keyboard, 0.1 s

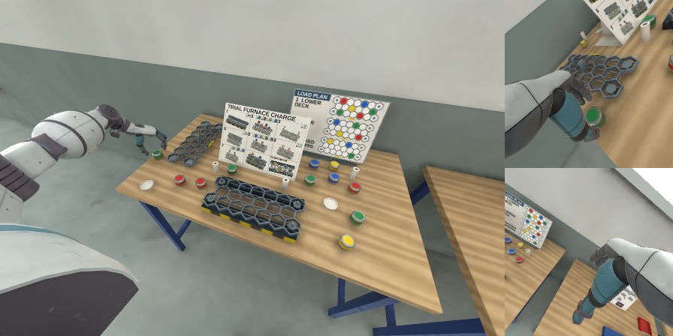R 769 55 178, 0 100 0, 34 0 94, 119, tips 21 -14 152, 30 130 154, 6 130 155. L -519 609 729, -1 100 0, -76 -1 -64, 66, tips 21 -15 154, 34 -101 155, 9 -101 154. Base. Head 20 46. Camera 674, 0 72 69, 100 0 0

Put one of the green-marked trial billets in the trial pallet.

L> f7 x9 thumb 0 -1 0 index 0 1 0 middle 0 1 0
